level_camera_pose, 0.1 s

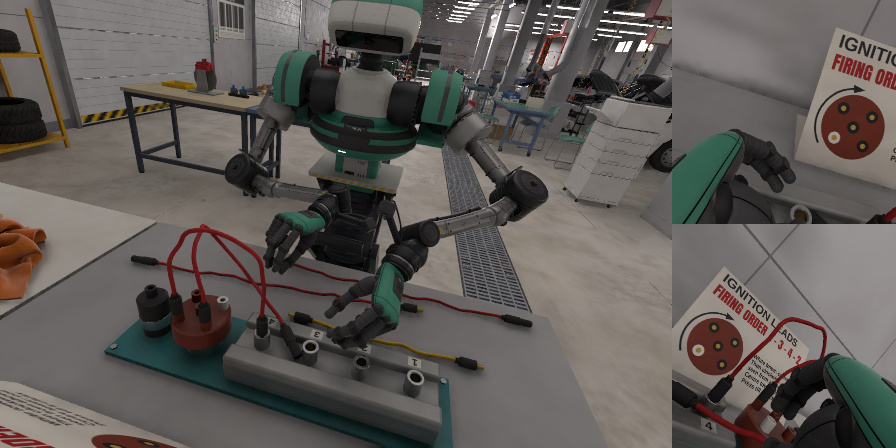R -67 383 507, -43 72 -54, -39 -69 -61, 23, tips 15 28 124, 24 66 125, 6 66 126, -10 41 66, -22 39 60. L 43 395 382, -79 60 -14, -17 0 99, 32, tips 15 -23 125, 24 -70 125, 6 -70 125, -10 -40 66, -22 -39 60. Base. Camera 523, 6 48 88, 99 -11 0
R483596377457572446461431439023t500500500i500500500m500500500r500500500l500500500 L511599346421560486483500599032t500500500i500500500m500500500r500500500l500500500 B500500500

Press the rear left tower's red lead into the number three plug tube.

Lt500500499r500501500
